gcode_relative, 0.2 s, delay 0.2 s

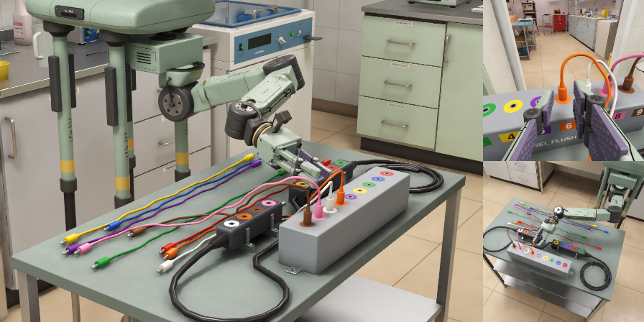R 908 -374 984, 95 -19 -26, -20 -98 -2, 25. Base. Camera 1705 -1760 1576, -55 77 -33, 81 59 1

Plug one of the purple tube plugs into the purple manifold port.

G91 G1 X-23.3 Y11.8 Z4.6 A3.8 B5.0 C-4.5 S25.4
